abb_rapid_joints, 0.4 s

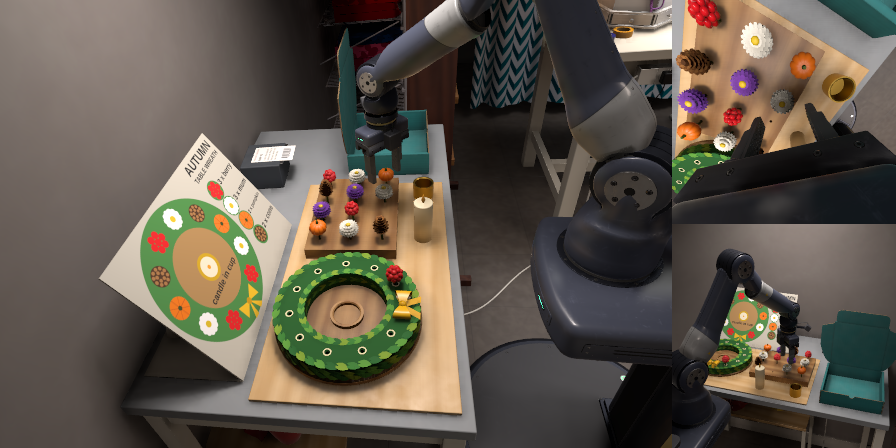R joints 28 40 86 0 54 17, 472 -215 126, 0 0 -100, -70 -71 0, 60. Torso joints 517. Base. Camera 368 629 695, 21 -74 -64, -98 -17 -12
MoveAbsJ [27.6,39.8,85.9,-0.1,54.5,17.3], vmax, fine, tool0;
g_MoveTo 60.4;
Set_torso [516.6];
Set_base [0.0,0.0,0.0];

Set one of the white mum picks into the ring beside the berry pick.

MoveAbsJ [27.8,40.9,85.5,-0.1,53.9,17.0], vmax, fine, tool0;
Set_base [0.1,-0.1,0.0];
